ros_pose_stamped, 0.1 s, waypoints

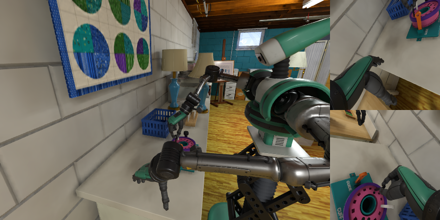R 463 93 140, 2 0 -100, 80 60 1, 1, tips 16 35 124, 17 57 126, 7 45 63, -10 43 56, -22 41 51. L 445 455 136, 0 1 -100, -77 63 1, 96, tips 15 17 120, 21 -111 122, 4 -112 123, -12 -112 118, -28 -109 99. Base. Camera 303 800 548, 28 -90 -34, -96 -29 -1
right_pose: {position: {x: 0.4631, y: 0.0926, z: 0.1397}, orientation: {x: 0.448, y: 0.894, z: 0.002, w: 0.009}}
right_gripper: {position: 0.0008}
right_thumb: {thumb_x: 0.0163, thumb_y: 0.0350, thumb_z: 0.1245}
right_index: {index_x: 0.0168, index_y: 0.0567, index_z: 0.1256}
right_middle: {middle_x: 0.0067, middle_y: 0.0448, middle_z: 0.0630}
right_ring: {ring_x: -0.0104, ring_y: 0.0431, ring_z: 0.0558}
right_little: {little_x: -0.0218, little_y: 0.0415, little_z: 0.0511}
left_pose: {position: {x: 0.4455, y: 0.4555, z: 0.1358}, orientation: {x: -0.427, y: 0.904, z: 0.005, w: 0.003}}
left_gripper: {position: 0.0960}
left_thumb: {thumb_x: 0.0146, thumb_y: 0.0171, thumb_z: 0.1204}
left_index: {index_x: 0.0208, index_y: -0.1109, index_z: 0.1219}
left_middle: {middle_x: 0.0036, middle_y: -0.1115, middle_z: 0.1230}
left_ring: {ring_x: -0.0125, ring_y: -0.1120, ring_z: 0.1185}
left_little: {little_x: -0.0284, little_y: -0.1090, little_z: 0.0987}
base: {forward: 0.0000, left: 0.0000, turn_left: 0.000}

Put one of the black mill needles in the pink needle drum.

right_pose: {position: {x: 0.4627, y: 0.0928, z: 0.1383}, orientation: {x: 0.448, y: 0.894, z: 0.003, w: 0.009}}
right_gripper: {position: 0.0004}
right_thumb: {thumb_x: 0.0182, thumb_y: 0.0481, thumb_z: 0.1204}
right_index: {index_x: 0.0179, index_y: 0.0439, index_z: 0.1212}
right_middle: {middle_x: 0.0067, middle_y: 0.0442, middle_z: 0.0636}
right_ring: {ring_x: -0.0101, ring_y: 0.0426, ring_z: 0.0559}
right_little: {little_x: -0.0212, little_y: 0.0410, little_z: 0.0515}
left_pose: {position: {x: 0.4455, y: 0.4549, z: 0.1357}, orientation: {x: -0.428, y: 0.904, z: 0.005, w: 0.004}}
left_thumb: {thumb_x: 0.0147, thumb_y: 0.0174, thumb_z: 0.1204}
left_middle: {middle_x: 0.0041, middle_y: -0.1121, middle_z: 0.1221}
left_ring: {ring_x: -0.0125, ring_y: -0.1118, ring_z: 0.1185}
left_little: {little_x: -0.0283, little_y: -0.1089, little_z: 0.0988}
base: {forward: -0.0002, left: -0.0003, turn_left: 0.000}
